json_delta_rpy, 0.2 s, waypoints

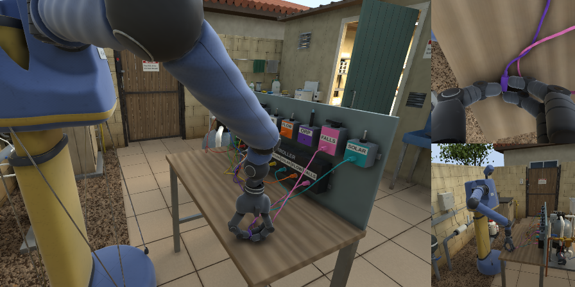R 593 -556 5, 0 0 -100, 97 -23 0, 6, tips 0 -15 157, 15 17 160, -15 10 159. Base. Camera 278 -1074 550, 32 89 -33, 94 -33 2

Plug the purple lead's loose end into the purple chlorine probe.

{"arm": {"position": {"x": -5.1, "y": -5.7, "z": -0.3}, "rotation": {"roll": 0.0, "pitch": 0.2, "yaw": 0.0}, "grip": 0.00, "thumb": {"thumb_x": 0.0, "thumb_y": 4.9, "thumb_z": -2.3}, "index": {"index_x": 0.0, "index_y": -6.2, "index_z": -2.6}, "middle": {"middle_x": 0.0, "middle_y": -2.8, "middle_z": -2.0}}, "base": {"forward": 0.1, "left": 0.0, "turn_left": 0.0}}
